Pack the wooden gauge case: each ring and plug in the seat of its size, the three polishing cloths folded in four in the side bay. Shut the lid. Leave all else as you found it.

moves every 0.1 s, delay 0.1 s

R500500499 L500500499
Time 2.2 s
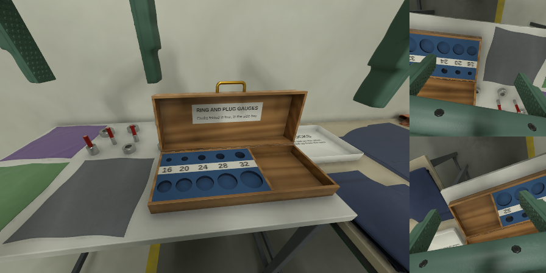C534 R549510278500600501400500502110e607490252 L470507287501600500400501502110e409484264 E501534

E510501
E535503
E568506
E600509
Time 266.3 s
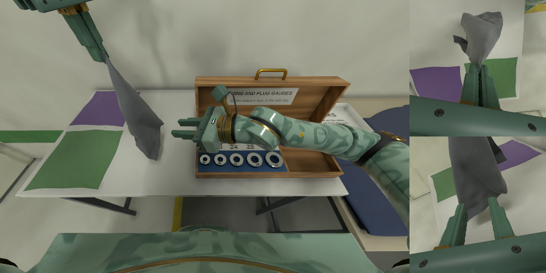C554 R479572310412535531533500594031e598569289 L445533322500600500455500410002e391496278 E500554

L500499499500526500500
L500499499499525500500
L500499499499524500500
L500499500500522500500
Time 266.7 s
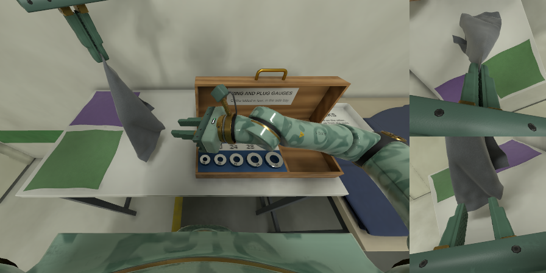C554 R479572310412535531533500594031e598569289 L445533321500600500426500433002e391495277 E500554

L500500500500521500500
L500500499500519500500
L500500499500517500500
L500499499500515500500
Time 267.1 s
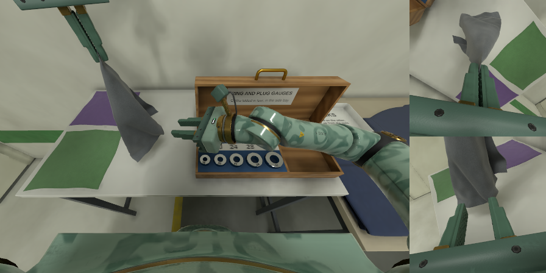C554 R479572310412535531533500594031e598569289 L445533321500600500409500458002e391495277 E500554

L500499500500514500500
L501499500500512500500
L501500499500509500500
L500500499500506500500
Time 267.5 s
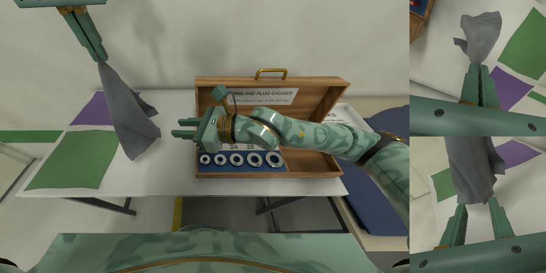C554 R479572310412535531533500594031e598569289 L445533322500600500403500477002e391494277 E500554

L499499499500504500500
hold
L500499500500501500500
hold
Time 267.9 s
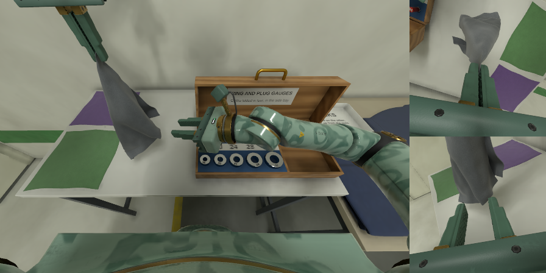C554 R479572310412535531533500594031e598569289 L445533322500600500402500481002e391494277 E500554

hold
L500500499
hold
hold
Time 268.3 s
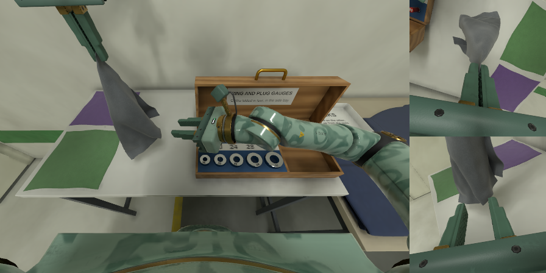C554 R479572310412535531533500594031e598569289 L445533322500600500402500482002e391494277 E500554

hold
hold
hold
hold
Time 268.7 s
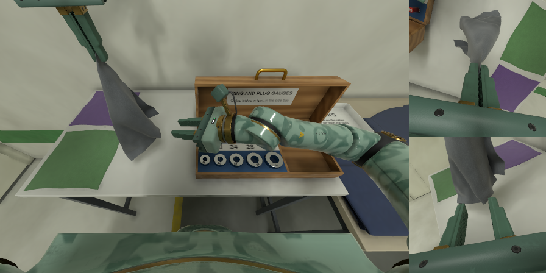C554 R479572310412535531533500594031e598569289 L445533322500600500402500482002e391494277 E500554

hold
hold
hold
hold
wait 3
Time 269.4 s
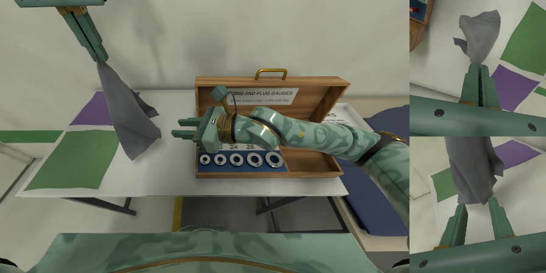C554 R479572310412535531533500594031e598569289 L445533322500600500402500482002e391494277 E500554

hold
hold
hold
hold
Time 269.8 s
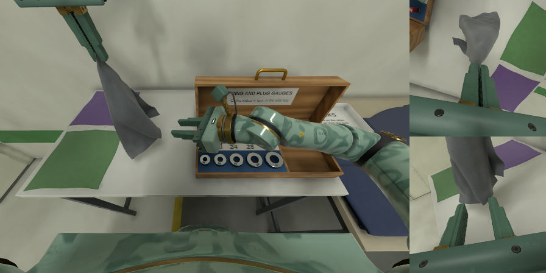C554 R479572310412535531533500594031e598569289 L445533322500600500402500482002e391494277 E500554

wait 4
R497500503501500501500
R495501506501499502500
R492502510501498502500
R490503514500498503500
R489504516501498503500
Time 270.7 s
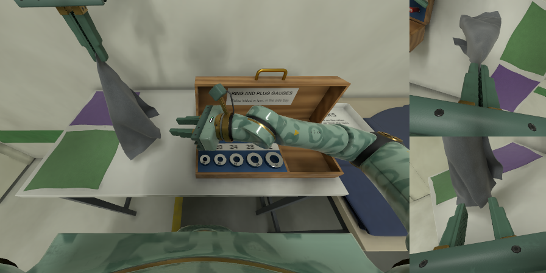C554 R476573313410533529531500595031e596570290 L445533322500600500402500482002e391494277 E500554

R489504516501498503500
R489503516501497503500
R489503516501497503500
R489504516501498503500e491494509
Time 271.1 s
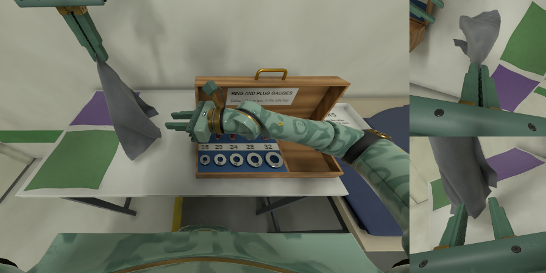C554 R472575320408528526527500596031e592570292 L445533322500600500402500482002e391494277 E500554

R487504515501498503500
R486504514501498503500
R484504511
R483504508
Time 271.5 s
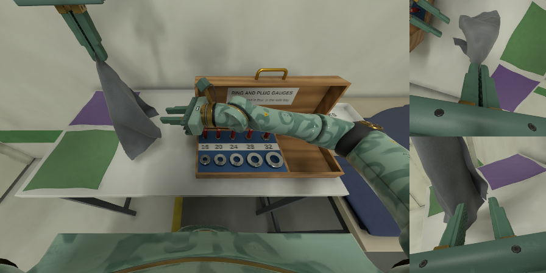C554 R466576326406524523524500597031e586567296 L445532321500600500402500482002e391494276 E500554

R482505506
R484504505500499500500
R487503503
R491502502
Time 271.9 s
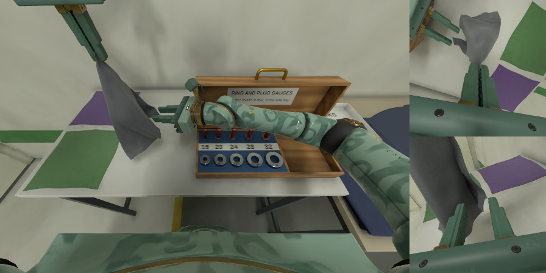C554 R458578329406524522523500597031e580568298 L445532321500600500402500482002e391494277 E500554

R494501501
R497500501
hold
hold
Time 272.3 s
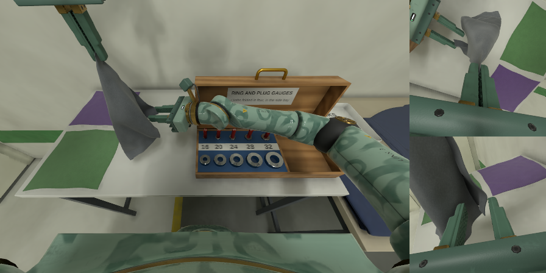C554 R456579330406524522523500597031e578568299 L445532321500600500402500482002e391494277 E500554

hold
hold
hold
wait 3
R504499497
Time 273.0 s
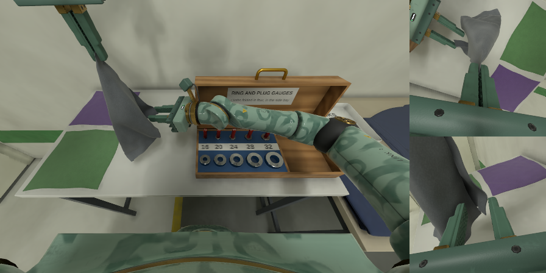C554 R456579330406524522523500597031e578568299 L445532321500600500402500482002e391494277 E500554

R509497495
R514496493
R518495491500501500500
R519495488500502500500 L501499499500499500500
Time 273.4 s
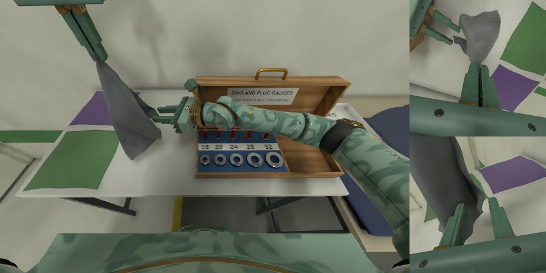C554 R462577327406524523524500597031e583569296 L445532321500600500402500482002e391494276 E500554

R519495486500503500500 L501499499500497500500
R517497484500505500500 L500500499500495500500
R516498482500506500500e512519482 L500500500500493500500
R515498482500507500500e510518482 L500499500500490500500
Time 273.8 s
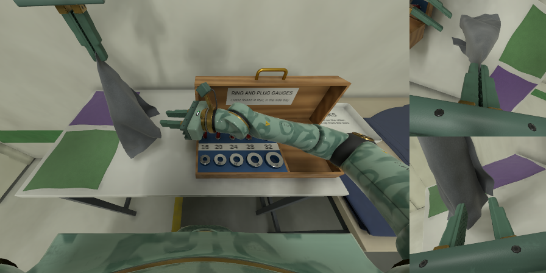C554 R469576320408524530530500595031e590576289 L445532321500600500403500475002e391494277 E500554

R514498483500507500500 L500499499500488500500
R512498486500506501500e503522481 L500500499500485500500
R509498488500505501500e496530476 L500500499500483500500
R506498491500504500500e489535472 L500500500500481500500
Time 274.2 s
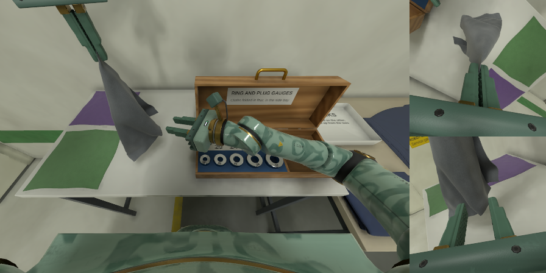C554 R475575314410523538539500592031e591586281 L445532321500600500411500455002e391495277 E500554

R505499493500503500500e485532472 L500499500501480500500
R503500496e490520482 L500499499501478500500
L500500499500476500500
L500500500500473500500
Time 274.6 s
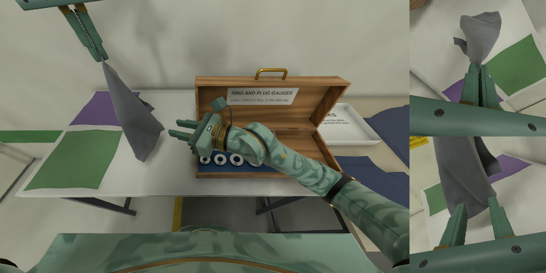C554 R476575313411524540541500591031e587595273 L445532321500600500430500429002e391495277 E500554

L500500500500471500500
L500499499500471500500
L500499499501469500500
L500500500501467500500
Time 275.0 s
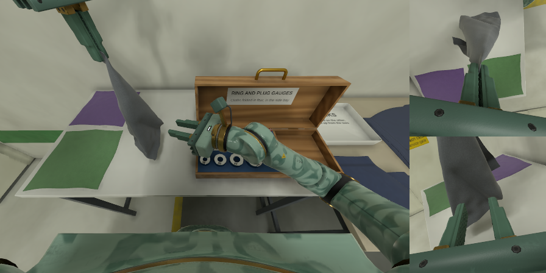C554 R476575313411524540541500591031e587595273 L445532321500600500468500405002e391496278 E500554

L500500500500467500500
L500499499500465500500
L500499499501464500500
L500500499501463500500
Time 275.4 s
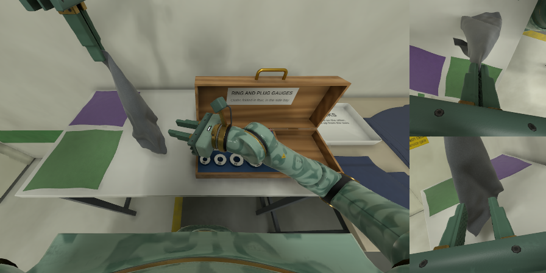C554 R476575313411524540541500591031e587595273 L445532321500600500518500402002e391497278 E500554

L500500500500462500500
L500500500500461500500
L501499499500461500500
L500499499501460500500
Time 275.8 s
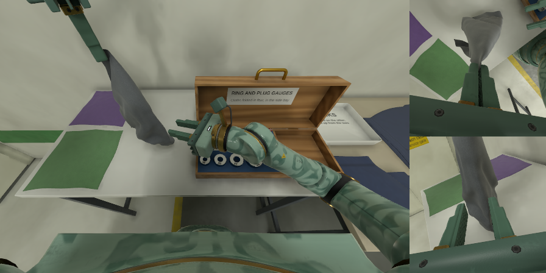C554 R476575313411524540541500591031e587595273 L445532321500600500569500427002e391499279 E500554

L500499499501459500500
L500500499500459500500
L500500500500459500500
L500500500500459501500
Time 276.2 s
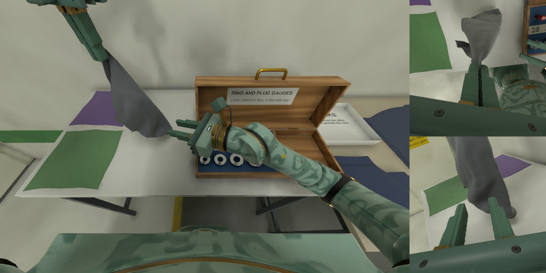C554 R476575313411524540541500591031e587595273 L445532321500600500598500480002e390500280 E500554

L500499499500459501500
L501499499501459500500
L500500499501459500500
L500500500501460500500
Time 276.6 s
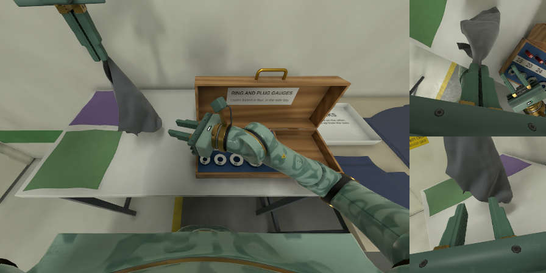C554 R476575313411524540541500591031e587595273 L445532321500600500592500539002e390502282 E500554

L500500500500460500500
L500499500500461500500
L500499499500461500500
L500499499500462500500
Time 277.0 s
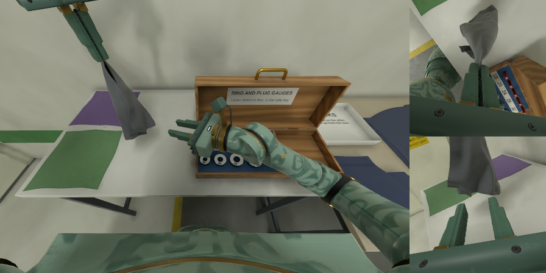C554 R476575313411524540541500591031e587595273 L445532321500600500555500583002e390504283 E500554

L500500499501463500500
L501500500501464500500
L501500499500465500500
L500499499500467500500
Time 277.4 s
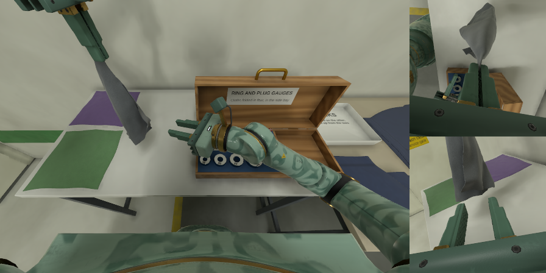C554 R476575313411524540541500591031e587595273 L445532321500600500505500600002e390506284 E500554

L500500500500468500500
L500500499500470500500
L500499499500471500500
L500499499500473500500e500500500
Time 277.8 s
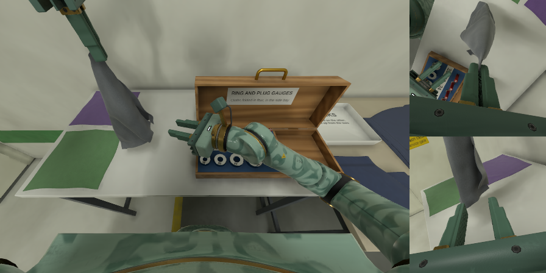C554 R476575313411524540541500591031e587595273 L445532321500600500461500592002e391508285 E500554

L500499500500474500500e500496498
L500500500501476500500
L500500499501478500500
L500500499500481500500
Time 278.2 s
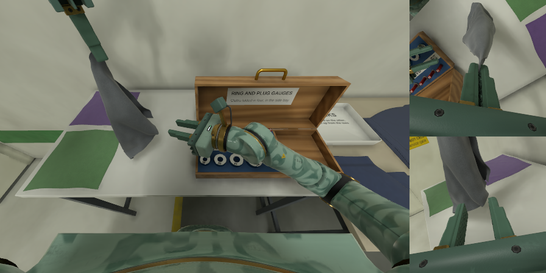C554 R476576313411524540541500591031e587595273 L445533322500600501431500572002e390508285 E500554

L500499499500482500500
L500499500500484500500
L500499499500486500500
L500500500500489500500
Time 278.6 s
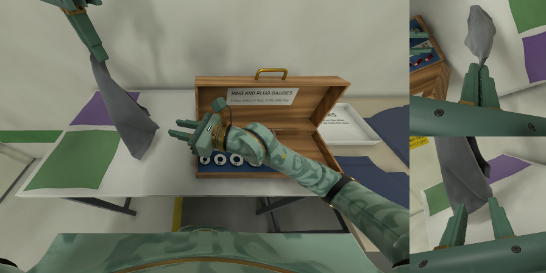C554 R476576313411524540541500591031e587595273 L445532321500600500415500553002e391509286 E500554

L500500500500492500500
L501500499500494500500
L501499499500496500500
hold
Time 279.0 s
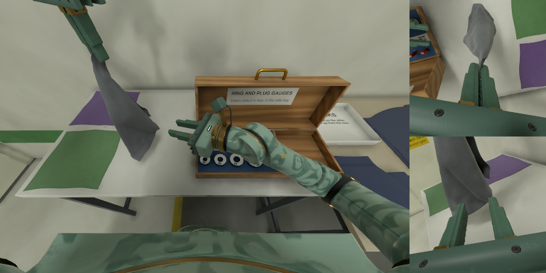C554 R476576313411524540541500591031e587595273 L445533321500600500411500545002e391509286 E500554

hold
hold
hold
hold
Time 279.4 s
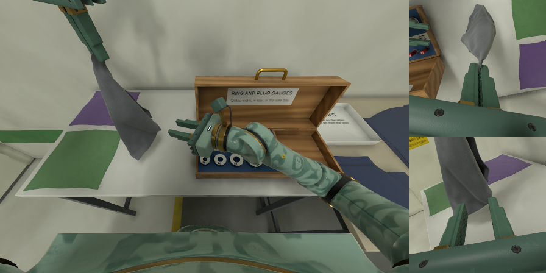C554 R476576313411524540541500591031e587595273 L445532322500600500411500545002e391509286 E500554

hold
hold
hold
hold
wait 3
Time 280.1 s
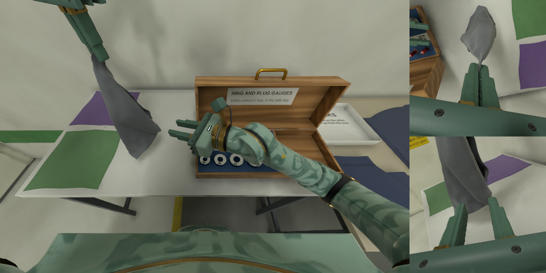C554 R476576313411524540541500591031e587595273 L445532321500600500411500545002e391509286 E500554

hold
hold
hold
hold
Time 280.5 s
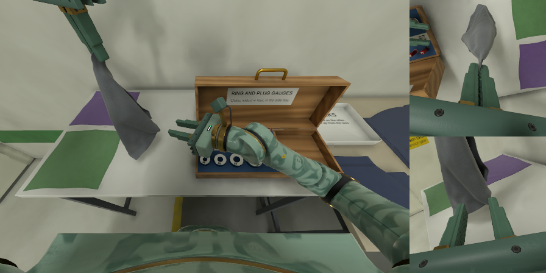C554 R476576313411524540541500591031e587595273 L445532321500600500411500545002e391509286 E500554

hold
hold
hold
hold
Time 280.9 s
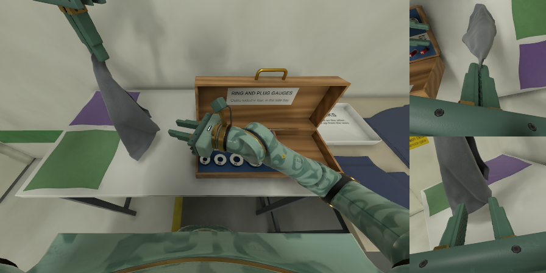C554 R476576313411524540541500591031e587595273 L445532321500600500411500545002e391509286 E500554

hold
hold
hold
hold
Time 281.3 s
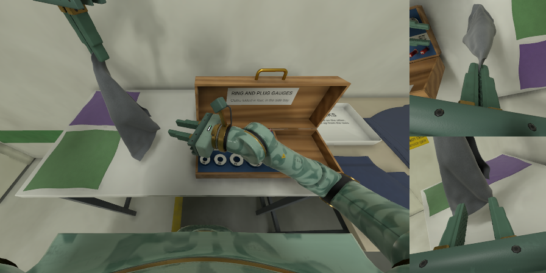C554 R476576313411524540541500591031e587595273 L445532321500600500411500545002e391509286 E500554

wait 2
R498500502500500499500
R495500505500499499500
R491501507500498499500
R489502509499498498500
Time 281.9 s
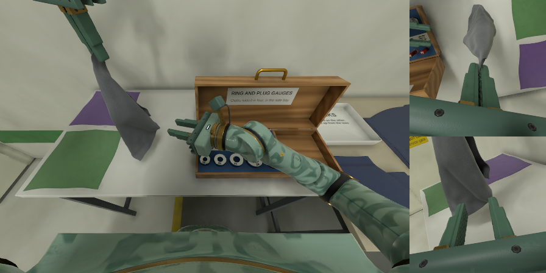C554 R475576314411524539540500591031e586594275 L445532321500600500411500545002e391509286 E500554

R487502510499497498500
R487502511499497498500
R487503511499497498500
R487503511500497497497
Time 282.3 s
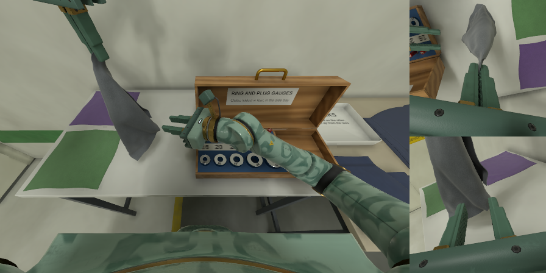C554 R469577319411528535537500593031e581591281 L445532321500600500411500545002e391509286 E500554

R487502511500497497500
R487502512499497498500
R488502511499497498500
R489502510499497498500
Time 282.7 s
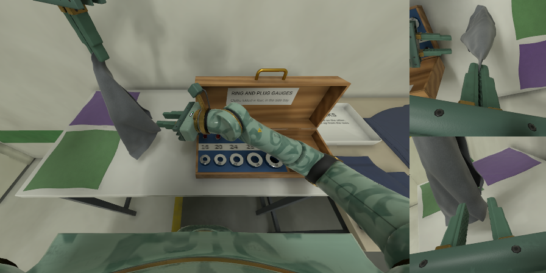C554 R464578324410531531532500595028e577587287 L445532321500600500411500545002e391509286 E500554

R490502509500498498500
R491502508500498498500
R494501505
R496500503
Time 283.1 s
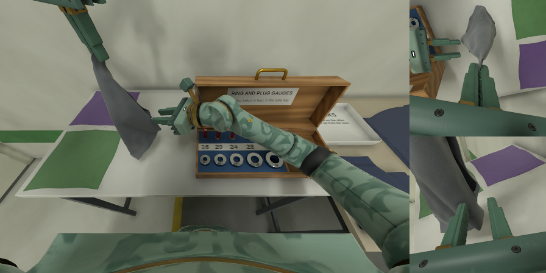C554 R459579328410534527529499596028e573584290 L445532321500600500411500545002e391509286 E500554

R498500502
hold
hold
hold
